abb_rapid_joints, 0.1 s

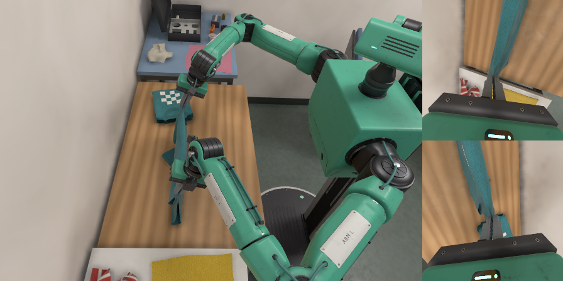R joints 91 45 -85 109 -107 86 -26, 629 -193 234, 37 0 -93, 93 0 37, 3. L joints 88 45 -82 110 72 -88 -27, 622 199 232, 37 0 -93, -93 1 -37, 4. Torso joints 626. Base. Camera 570 647 999, -5 -65 -76, -100 2 5
T_ROB_R: MoveAbsJ [91.1,44.6,-84.7,108.6,-106.8,85.8,-26.2], vmax, fine, tool0;
T_ROB_R: g_MoveTo 3.2;
T_ROB_L: MoveAbsJ [88.5,45.4,-81.6,109.9,71.8,-87.9,-26.8], vmax, fine, tool0;
T_ROB_L: g_MoveTo 3.6;
Set_torso [626.1];
Set_base [0.0,0.0,0.0];

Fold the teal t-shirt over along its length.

T_ROB_R: MoveAbsJ [88.9,46.7,-85.8,113.5,-109.5,84.2,-22.8], vmax, fine, tool0;
T_ROB_R: g_MoveTo 0.3;
T_ROB_L: MoveAbsJ [86.1,47.2,-82.6,114.7,68.9,-86.7,-23.5], vmax, fine, tool0;
T_ROB_L: g_MoveTo 0.0;
Set_torso [625.1];
Set_base [0.0,-0.1,0.0];
